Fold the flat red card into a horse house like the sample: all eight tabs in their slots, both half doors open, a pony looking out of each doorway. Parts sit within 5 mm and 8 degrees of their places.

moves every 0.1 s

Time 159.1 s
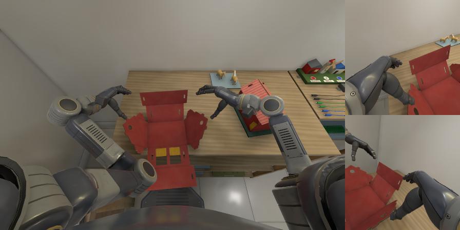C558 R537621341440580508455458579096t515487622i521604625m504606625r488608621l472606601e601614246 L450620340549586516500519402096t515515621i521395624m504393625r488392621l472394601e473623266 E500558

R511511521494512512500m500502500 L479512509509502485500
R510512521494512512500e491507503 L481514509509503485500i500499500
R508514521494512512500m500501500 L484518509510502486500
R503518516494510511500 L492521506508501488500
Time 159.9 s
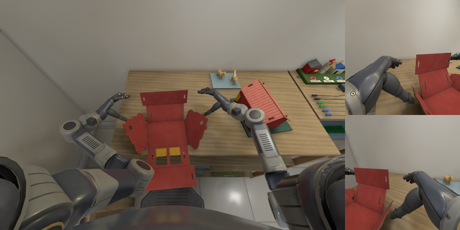C558 R536637352423562516489463592096t515486622i521607624m504608625r488608621l472606601e587623244 L447637345573562528504537407096t515513623i521392623m504392624r488392621l472394601e472624265 E500558

R492509496 L508509497
hold
hold
hold
hold
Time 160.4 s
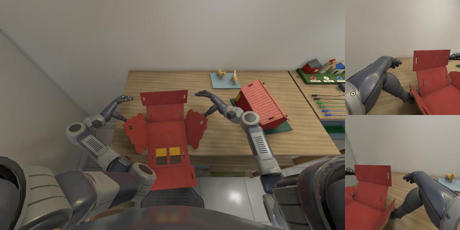C558 R534640352423562516489463592096t515486622i521607624m504608625r488608621l472606601e584624243 L449639345573562528504537407096t515513623i521392623m504392624r488392621l472394601e473624263 E500558

hold
R500499498 L500498499
hold
R500499499
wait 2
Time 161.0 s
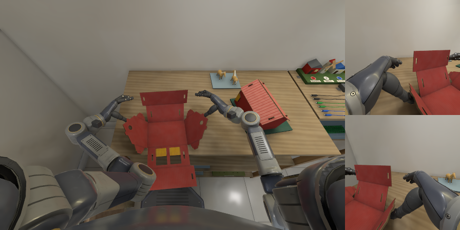C558 R534639352423562516489463592096t515486622i521607624m504608625r488608621l472606601e584624243 L449639345573562528504537407096t515513623i521392623m504392624r488392621l472394601e473624263 E500558

R493499498500499498500t500497499i500502499m500503499r500502498l500502498 L506500500501500502500t500503499i500498499m500498499r500497498l500498498
R486499497501499496500 L513499500501501504500
R483499497501499495500t500498499i500502499m500502499r500502499 L516499500500501505500r500498499l499497498
R483499498501499495500e505498505 L516499500500501505500
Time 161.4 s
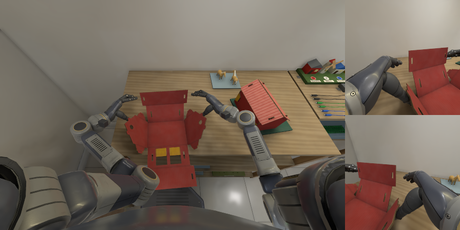C558 R529640351427566515486463592096t515484621i521609622m504611624r488611619l472608599e584624244 L455639345570566528501538407096t514516622i521393624m504390623r488389619l472393601e476624261 E500558

R482499497501498495500 L517499500500502505500t501500499i500497498
R483499497501499495500 L517499500500502505500t501500499
R483498497501499495500 L516499500500501505500l500499499
R483498497501499496500 L515499500500501504500
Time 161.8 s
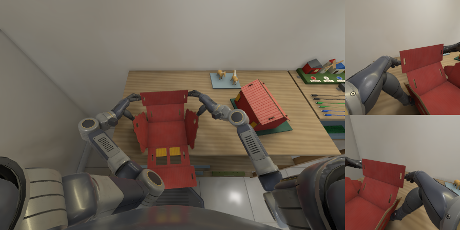C558 R522639350432572515481463591096t515484621i521610622m504611623r488611620l472608599e586623246 L462639346565571526496537407096t515516621i521394624m504390623r488389620l472393600e480622258 E500558

R485499498501499496500 L514499500500501504500i500493497l501500500
R486500498500499496500t501500500 L512499500500501504500i500492496l500499499
R492500498 Li500493496
R496499498501499499500 L502500499501501501500i500498497
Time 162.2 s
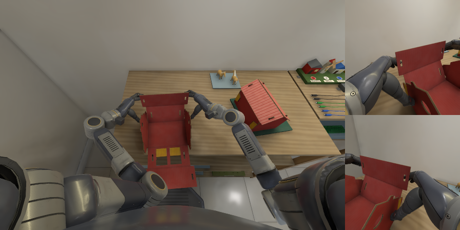C558 R518639350435574514478464591096t515484621i520610622m504611623r488611620l472608599e586623248 L465639346562574525493537407096t515517620i521390622m504390623r488389620l473395601e482622256 E500558

R496497496506494499500i501500499 L504498497505506502500i501498497
R493495495510488499500 L506496496509512503500i501501499l499498499
R493495494511486498500i501500499 L507495495511514503500i500501501
R493495494512486499500 L507495495512514502500t500493502i499500500m500502500l499497498
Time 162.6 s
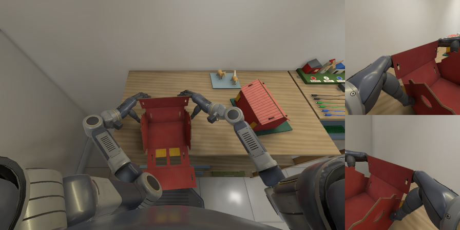C558 R515638348434574513462452579096t515483621i521609621m504611623r488611620l472608599e588622250 L468637344563574524476548416096t515516620i521390621m504390623r488389620l472393601e478624255 E500558

R495494493513487501500t501501500 L505494494513513501500t500483505i499506502m500505501
R496494492514488502500 L504494492513513500500t501476505i500509503m500507501
R496495491513487503500i500500501 L504495491513513499500t501482503i500507502m500505501e492502506
R496495491513487503500t501501500i500503499m500499500 L504495492513513498500t501493501i500504502m500501500e494500509
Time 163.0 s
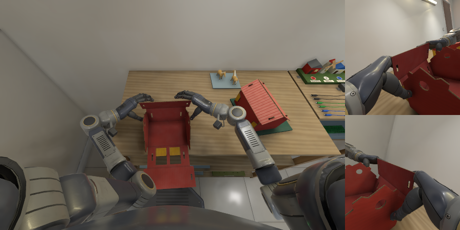C558 R514635345429569514451436559096t515484621i522610622m504611623r488611620l472608599e585623251 L470635341568569525460564434086t514498625i520398624m504397624r488389620l472393601e473626257 E500558

R497496491512486504500t500508502i499499500m500497500 L504495493513513498500t501493501i500510504m500512501r500514502l500506504e493500512
R497498491511485504500t500514504i499495501m500496501 L504496493512514497500i500508503r500519502l500513507e489502511
R497498492510485503500t500515504i499494502m500496501 L504497493510515497500t501497500i500504501m500508500e484502511
R497498492508484503500t500515504i500495502 L503497492509516497500t502499500i500499499m500501500e484501512
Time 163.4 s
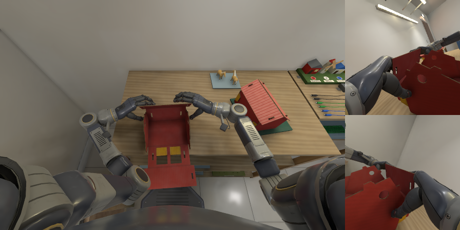C558 R513634341422563508444426536096t514490623i520605623m504606624r488611620l472608599e585623255 L472633338575563520450574456077t512498625i520405626m504408625r488407622l472406607e468626261 E500558

R497498491507483503500t501508502i501500500r500495502l500496503 L503498492508516497500t503500500r500502500e485500515
R496498491507483503500t501500500i500504499m500501500 L504499493507517497500t503500500i501498499e486499516
R496499493506484502500 L504499494505516499500t503507500i501497500m500494500r500493500l500494497e486498515
R497499494505485501500i500503499 L504499494504515500500t503515497i501491498m500486499r500485500l500490495e481500510
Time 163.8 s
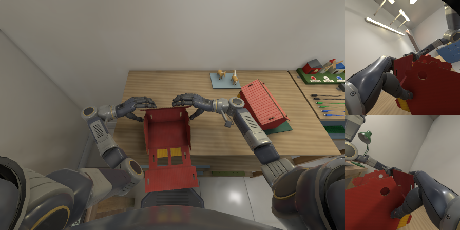C558 R512633338420560494440421514096t515488622i521609622m504607624r488606621l472604602e588618266 L473632335580560507443579476089t515505624i521401625m504403625r488403622l472404607e461626267 E500558

R497499494504485500500t500503501r500499500l500499501 L504500494504515501500t502518495i501485496m500484498r500483498l500488494e474502505
R497499493503485499500t500501500 L503500494504515502500t501515494i501486495e469502504
R498500494503487498500t500505502i500495503m500495501r500494500l500495503 L502500495503513501500t500509496i500495498e471500504
R499500496502493499500t500504502i500496503 L501500496501507500500i500502500l500497498e483499503
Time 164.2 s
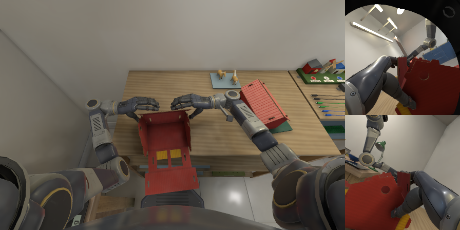C558 R511633335424561481438422498096t516490623i521608623m504604625r488602621l472601604e589613277 L474633332579561493439579492096t516523618i521388621m504390623r488390620l472394601e449626269 E500558

Rt500503502 L500500498500502500500t500500499
Rm500499500 L501499498t500498501
Rt499501500 Lt499496501
Rt499500500 Lt499495502
